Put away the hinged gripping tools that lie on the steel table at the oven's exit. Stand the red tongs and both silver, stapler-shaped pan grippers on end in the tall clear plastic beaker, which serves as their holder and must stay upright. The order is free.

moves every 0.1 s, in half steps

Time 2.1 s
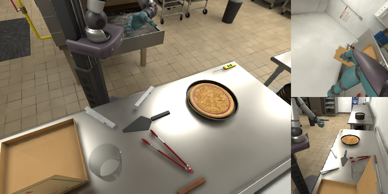C550 R498581420531495405405495469096t515488623i521606624m504606625r487607622l472604602e459516486

R496500498
Rm500498500
Ri498500500m500481499r500489501l500498501
Ri496500500m500456485r500458494l502476507
Ri495500500m502445462r502437467l506446496
Rm502458456r503449447l507439468
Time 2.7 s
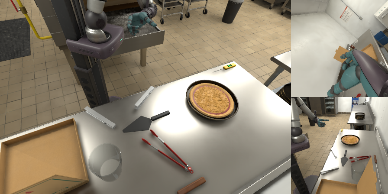C550 R498581420531495405405495469076t515488623i517605624m505553600r488551603l476563606e460516486

Ri498500500m502482468r502476456l505461455
Rr501496479l501489465
Rm500499494l500501483
Rt500501500i500499500m500500496r500501495
R500506500501498504500t500511501i500489501l501500497
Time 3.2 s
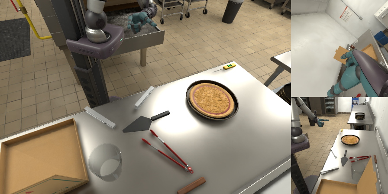C550 R498581420531495405405495469070t515489623i516604624m506544575r490540568l478539561e460516486

R503520500502496513500t500514501i500488501
R505534504505492524500t500515501i500485501r500500499
R506544505507490532500t500513500i500486500
R508550507508488537500t500505500i500494500l500500499
R509552506510486540500t501519499i501482499m500500497r500500498l500500498
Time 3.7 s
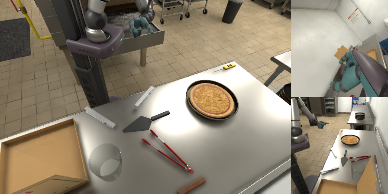C550 R500590422537506407410478462041t515508624i516584625m506544575r490540566l479539560e465519489

R508552504510486543500t500506500i500494500m500500499r500500499l500500499
R509550506510484543500t501520498i501480498m500500498r500500498l500500498
R506548505510486543500t499495500i499506500m500500501r500500501l500500501
R508546507510486543500
R508544504508486544500t499490501
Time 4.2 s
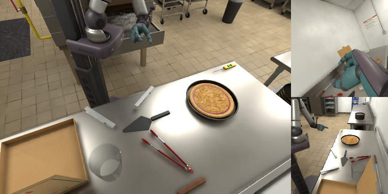C550 R502601423542525413426454451032t515514624i515579625m506544574r490540566l478539559e471522493

R508544504508484544500m500500501
R508544504508486544500
R508542504510486543500
R508542504508486544500
R508540504507484542500
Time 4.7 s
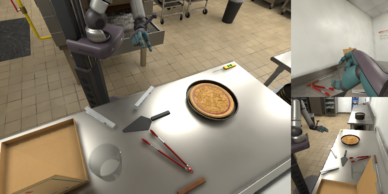C550 R505612425539544419451436441035t515512625i515581625m506544574r490540566l478539560e475525494

R509540506507484542500
R511540504507484542500
R510540503507486542500
R510542503508486544500
R508540504507484542500
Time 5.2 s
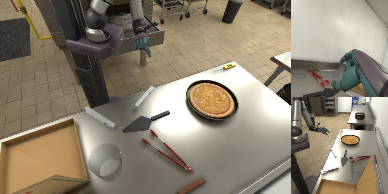C550 R507622426531560426481428433035t515512625i515581625m506544574r490540566l478539560e478526494

R509540506507484542500
R509540506507484542500e510506503
R511540504507484542500e508506501
R511542504507484542500
R511542504507484542500
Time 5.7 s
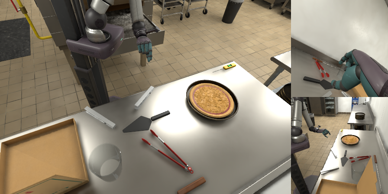C550 R509631428518572433513430429035t515512625i515581625m506544574r490540566l478539560e480528494

R511542504507484542500
R511542504507484542500
R511542504507482542500
R511544504507482542500
R511544504507482542500
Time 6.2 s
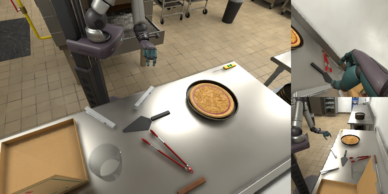C550 R511640429503578437540441430035t515512625i515581625m506544574r490540566l478539560e484530493

R511546504507482542500
R511548504507482542500
R511550504507482542500
R511550504509482541500
R510552503509480541500
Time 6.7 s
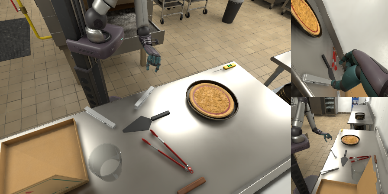C550 R514652431484579441567465435035t515512625i515581625m506544574r490540566l478539560e489533491

R510552503507480540500
R510556503507480540500
R510558503507480540500
R507560500507480540500
R503558498507484532500
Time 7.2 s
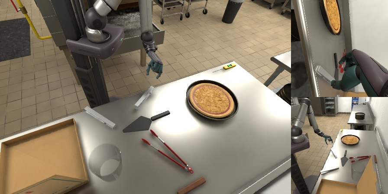C550 R516665431469575441583491445035t515512625i515581625m506544574r490540566l478539560e496539489

R500556493505488524500
R497542492504492515500
R496524495
hold
hold
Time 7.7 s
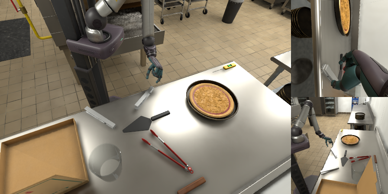C550 R516672430465573441586500449035t515512625i515581625m506544574r490540566l478539560e502545487

R496498498
hold
R498502497t500506500i500495500
R502518493
R505534486t500506500i500495500
R500546477500498500500t500505499i500496500
R493550470i500496500e538554497
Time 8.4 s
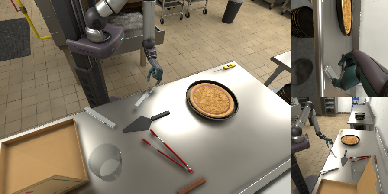C550 R516676428465573441586500449026t515519625i515575625m506544574r490540566l478539560e506550487

R485546471t500504500i500496500e535552496
R485540474502498499500t500503500i500496500e528546494
R488532481t500503500i500496500e521536491
R490524487t500504500i500496500
Ri500496500
